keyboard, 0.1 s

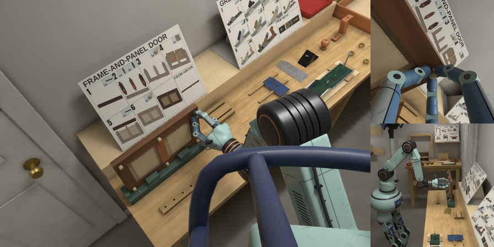R -38 802 573, -63 1 78, 67 -49 55, 9, tips 0 -12 146, 11 7 146, -11 6 146. Base. Camera 1890, -8 82 56, 100 10 0

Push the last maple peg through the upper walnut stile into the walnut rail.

> a1 w3 x9
